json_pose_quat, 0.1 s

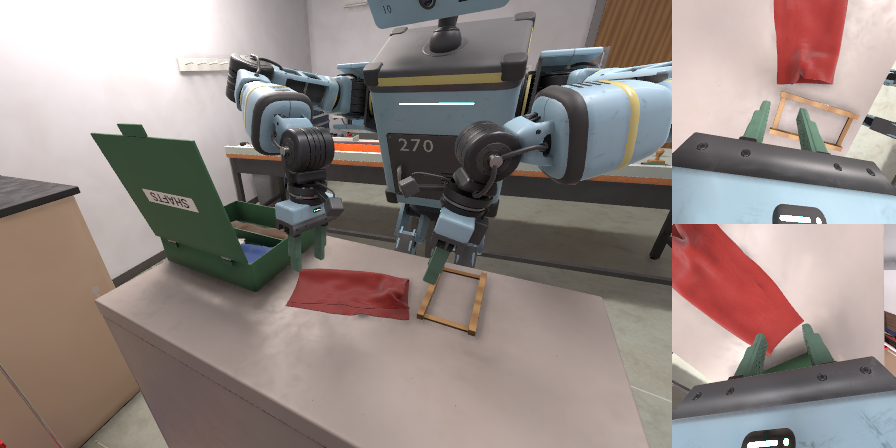R 535 -134 104, 7 -5 -100, 97 -23 8, 50. L 487 92 115, 2 -24 -97, -100 -7 0, 38. Base. Camera 943 169 420, -78 -45 -44, -48 88 -5
{"right": {"position": [0.535, -0.134, 0.104], "rotation": [0.041, 0.784, 0.619, 0.015], "gripper": 0.050}, "left": {"position": [0.487, 0.092, 0.115], "rotation": [0.081, 0.727, -0.676, 0.091], "gripper": 0.038}, "base": [0.000, 0.000, 0.000]}

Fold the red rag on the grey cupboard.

{"right": {"position": [0.528, -0.125, 0.116], "rotation": [0.031, 0.823, 0.566, 0.027], "gripper": 0.055}, "left": {"position": [0.486, 0.105, 0.130], "rotation": [0.109, 0.709, -0.688, 0.113], "gripper": 0.041}}
